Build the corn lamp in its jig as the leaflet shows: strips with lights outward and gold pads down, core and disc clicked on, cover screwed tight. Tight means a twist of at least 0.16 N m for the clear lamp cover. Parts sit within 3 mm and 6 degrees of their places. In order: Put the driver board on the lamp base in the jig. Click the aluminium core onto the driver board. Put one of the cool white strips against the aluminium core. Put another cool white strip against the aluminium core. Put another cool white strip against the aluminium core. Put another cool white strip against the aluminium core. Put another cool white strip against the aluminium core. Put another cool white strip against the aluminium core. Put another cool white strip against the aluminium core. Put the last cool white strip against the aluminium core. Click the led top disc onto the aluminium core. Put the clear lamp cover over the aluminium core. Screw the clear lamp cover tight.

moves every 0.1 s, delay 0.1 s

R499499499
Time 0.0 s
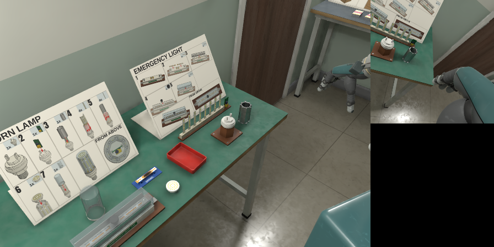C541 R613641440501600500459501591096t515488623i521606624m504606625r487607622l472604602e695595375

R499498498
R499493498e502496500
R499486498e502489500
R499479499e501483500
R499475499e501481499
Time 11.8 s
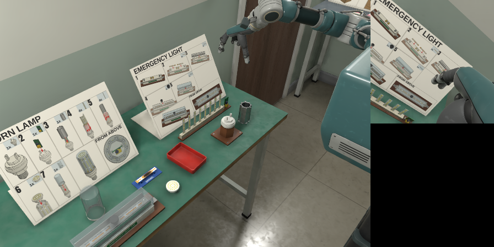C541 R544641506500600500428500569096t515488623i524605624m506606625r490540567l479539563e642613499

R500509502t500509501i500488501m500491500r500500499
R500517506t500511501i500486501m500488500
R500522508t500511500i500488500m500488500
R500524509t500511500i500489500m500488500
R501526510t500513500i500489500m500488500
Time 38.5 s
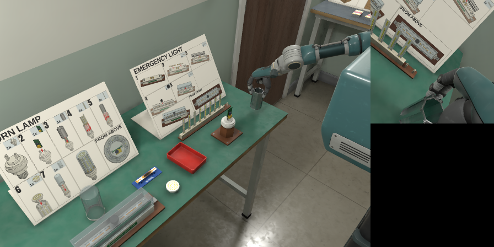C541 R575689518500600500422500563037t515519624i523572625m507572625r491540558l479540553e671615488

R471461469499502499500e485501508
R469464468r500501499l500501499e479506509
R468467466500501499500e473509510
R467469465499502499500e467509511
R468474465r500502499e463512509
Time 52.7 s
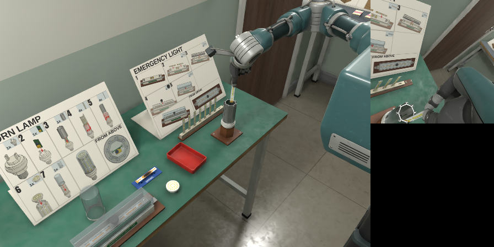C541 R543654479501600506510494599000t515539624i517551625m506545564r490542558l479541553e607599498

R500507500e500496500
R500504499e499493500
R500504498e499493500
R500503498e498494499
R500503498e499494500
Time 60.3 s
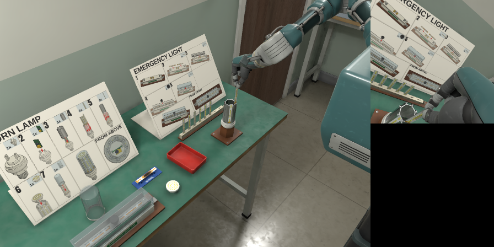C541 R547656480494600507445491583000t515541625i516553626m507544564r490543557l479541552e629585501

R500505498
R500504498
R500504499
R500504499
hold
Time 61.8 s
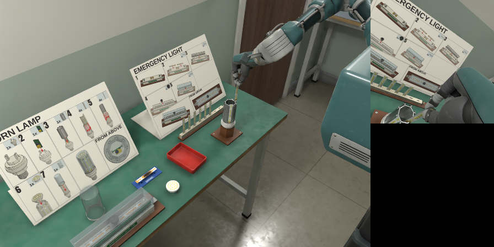C541 R547653480494600507445491583000t515541625i516553626m507544564r490543557l479541552e629583501

hold
hold
R500503498500494500500
R500507498500488500500
R501507499500490500500
R501506499
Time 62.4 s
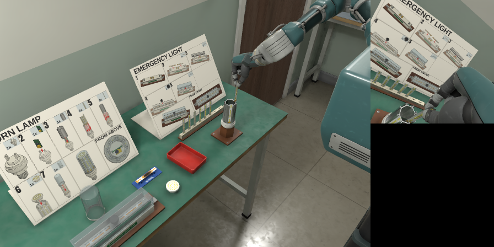C541 R547655480494600506436491577000t515541625i516553626m507544564r490543557l479541552e633584501

R499505499
R499505498
R500505498
R500505498
R500504499
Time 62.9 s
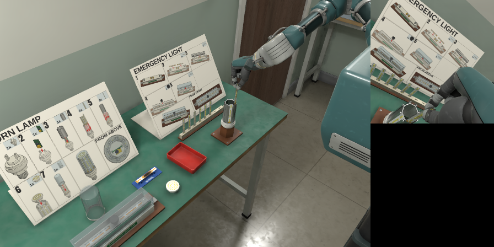C541 R547658480494600506435491576000t515541625i516553626m507544564r490543557l479541552e633586501

R500503499
hold
R500500498
hold
hold
R500506498501500500500
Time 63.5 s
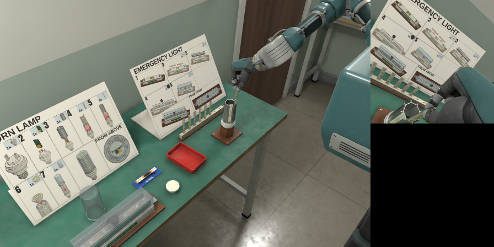C541 R547659480493600506435491576000t515541625i516553626m507544564r490543557l479541552e633586501

R500514498
R500522498501500500500e495510501
R500525499e495511501
R500525499e494514500
R500522498t501505498i501494498e495514500
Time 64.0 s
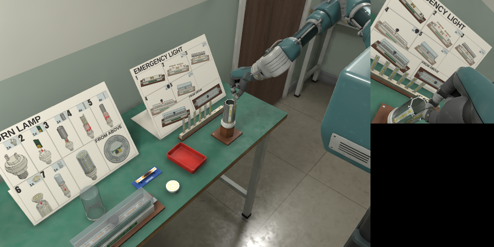C541 R547670480494600507435490576000t515541625i516553626m507544564r490543557l479541552e629592502

R500517498t500502499i500498499e496509500
R501510498t500499500i500501500
R501504499t500499500i500502500
R500502499t500498500i500502500
Rt500498500i499502500
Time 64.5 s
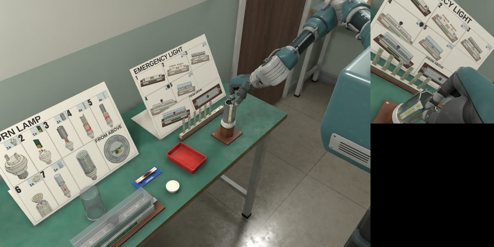C541 R547676480493600507435490576000t515539625i516555626m507544564r490543557l479541552e628595502

Rt500495500i499505500m500500502r500499501l500499501
Rt500494500i499506500m500498504r500498503
Rm500498505r500497504l500498505
Rm500498504r500499506
R499498499m500499504
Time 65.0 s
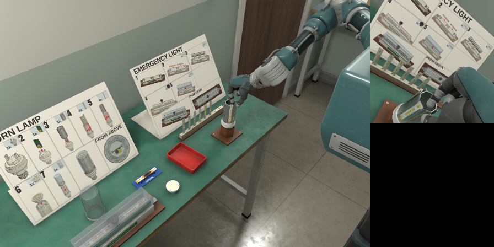C541 R547676480493600507435490576004t515533624i515561626m507542569r490540561l478539556e628595502

R496489505m500500502r500501503l501500503
R490482514499499499500m500500502r500500502
R481488527498497498500m500501502r500500502
R473500537498496498500l500500501e496492500
R471513542497496498500e486498499
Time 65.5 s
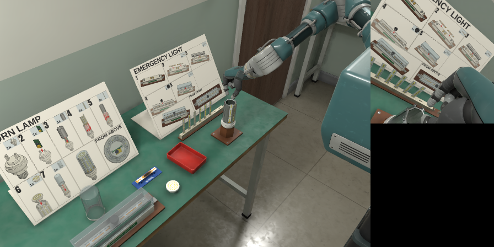C541 R539672491496600505432494573004t515533624i515561626m507543573r490540565l479539559e628591502

R472523540497495498500m499501502e482505499
R477530533498495498500e480512499
R482534526498496498500e480515498
R488534517
R493532509500499500500
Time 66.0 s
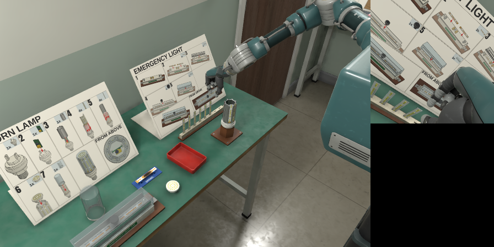C541 R528688508500600500427500569005t515533624i515561626m506544574r490540566l479539559e617596501

R497527502
R500521499
R501512499
hold
hold
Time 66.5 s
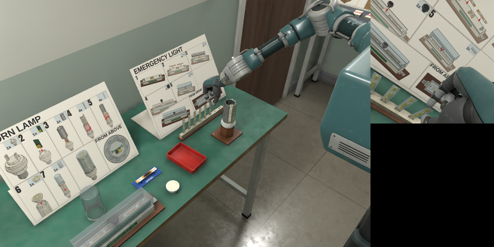C541 R527697509500600500427500568005t515533624i515561626m506544575r490540566l479539559e615603500

R500499498
Rt500503500i500496500
Rt500505500i501494500
Rt500505500i501494500
Rt500505500i501493500
Rt500505500i501494500
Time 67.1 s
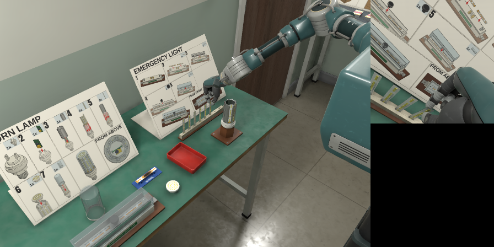C541 R527697509500600500427500568000t515538625i516555626m506544575r490540566l479539559e615603500

Rt500505500
R500498499t500502499
R500492499t501506498i501494498m500500498r500500499l500500499e498493500
R501483498t501508496i501493497m500500497r500500497l501500497
R501473496500498500500t501510497i501492498
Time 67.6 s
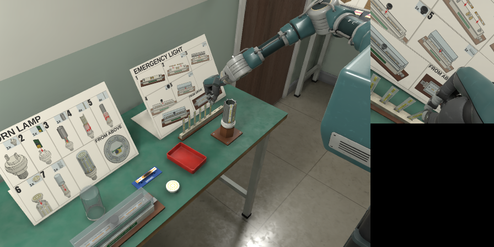C541 R527694509499600500427500568000t515538625i517550625m506544573r490540565l479539558e616600500

R503467494500495500500m501500497r500500497
R507459491501491500500m501500497r500500497l500500498
R512454485501486501500m500500497l500500498e526471502
R514451481501482502500i501491497m500500497r500500497l500500498e530469500
R516450479501480502500m500500497l500501498e538478499
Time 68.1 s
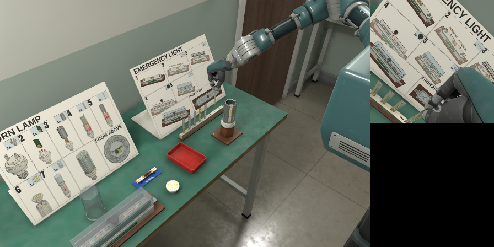C541 R532672504498600501415497552000t515540624i517552626m506544569r490540560l479539555e628586501

R517451478501480502500
R518455476501480502500m500500497r500501498
R520466474501482501500t502509497m500501498l500501499
R522477472500485501500
R521489473499489501500i501492497r499501499l500501499
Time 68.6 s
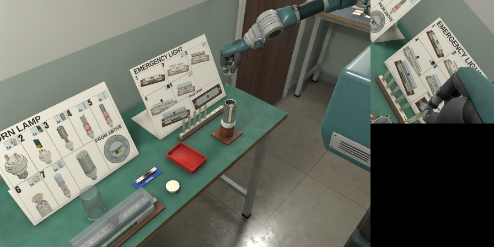C541 R542651492494600502403494522000t514540624i517551626m507545565r490541558l478541553e647579499

R518497476499492501500
R512504483500495500500
R507506490e507510499
R503505495
R501502497
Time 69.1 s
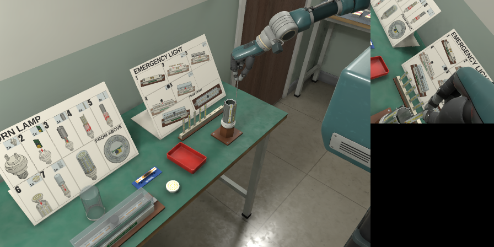C541 R548652484493600501401493514000t515540624i516552626m507545565r490542557l478541552e653582498

hold
hold
R501506498500500501500
R502511498500500502500
R502511498500500502500
R501507498
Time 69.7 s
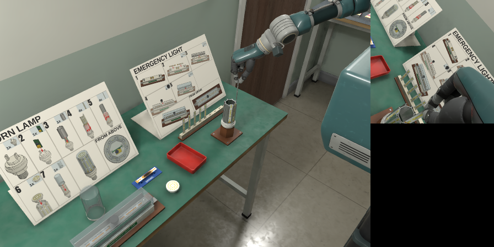C541 R548655484491600501401491514000t515540624i516552626m507545565r490542557l478541552e654585498

R500505498
R500504498
R500504498
R500503499
hold
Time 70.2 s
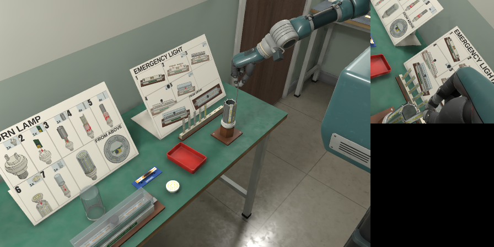C541 R548658484491600501401491514000t515540624i516552626m507545565r490542557l478541552e653586498

hold
hold
R500507498
R500516498
R500523498
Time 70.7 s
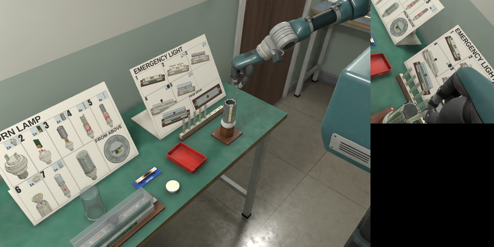C541 R548662484491600501401491514000t515540624i516552626m507545565r490542557l478541552e653588498

R500526499
R500527499
R500525498t502506498i501494498
R500518498501500500500t501502499i501498499
R500510498t500499500i500501500
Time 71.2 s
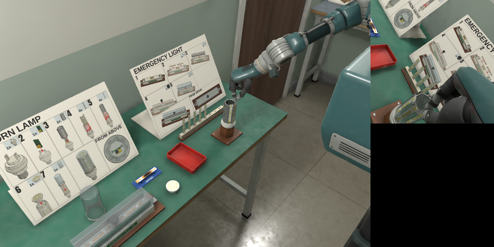C541 R548675484491600501401491514000t515540624i517552626m507545565r490542557l478541552e650594499

R500505499t500499500i500501500
R500502499t500498500i499502500
Rt500497500i499502500
Rt500494500i499507500m500500501r500500501l500500501
Ri499507500m500498504r500498503l500500503
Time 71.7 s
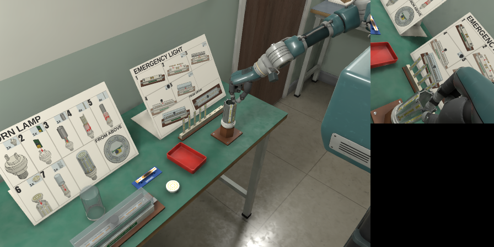C541 R548676484491600501401491514000t514536624i516556626m507545565r490542558l478541552e650595500

Rm500499503r500499506l501498505
hold
R496493501500502499500t501500500m500499504r500500504l500499502
R490483505500505499500l500500502e491489501
R478484513500511498500m500499504r500500502e479491504
